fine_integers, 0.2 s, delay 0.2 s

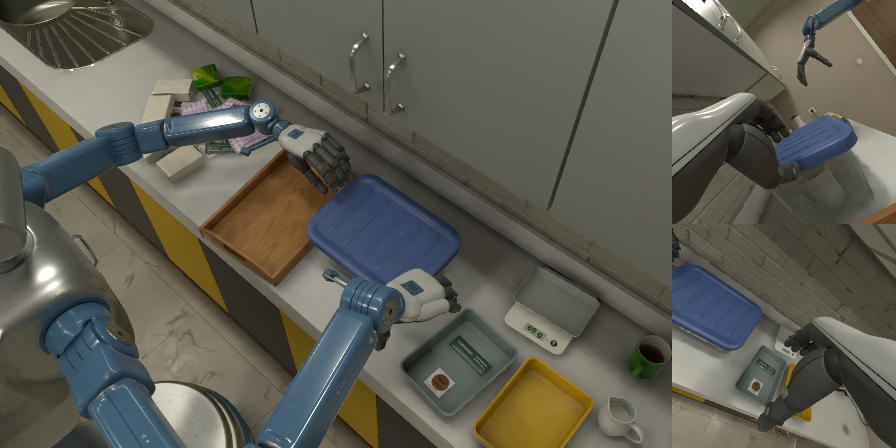R 598 -582 375, 0 0 -100, 100 0 0, 136, tips 21 -15 175, 30 148 177, 6 149 178, -18 150 173, -40 147 146. L 796 -93 220, 5 -73 -68, -4 68 -73, 54, tips 22 -29 176, 30 -105 178, 6 -104 178, -18 -106 173, -39 -108 155. Camera 114 -1012 1612, 35 47 -81, 74 -67 -7
59803,-58173,37549,-22212,-22169,2,13630,2121,-1549,17527,2994,14846,17698,561,14917,17794,-1781,14971,17269,-3990,14702,14586,79560,-9329,21956,-890,28534,-12484,5439,2151,-2873,17618,2969,-10465,17811,559,-10420,17761,-1757,-10562,17262,-3916,-10832,15505

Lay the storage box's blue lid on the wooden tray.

59799,-58170,37575,-22220,-22185,-1,13630,2119,-1548,17527,2995,14843,17699,560,14914,17796,-1782,14967,17270,-3990,14700,14588,79639,-11192,18375,-921,28525,-12449,5440,2155,-2897,17645,2967,-10483,17814,567,-10348,17737,-1759,-10510,17260,-3913,-10794,15506
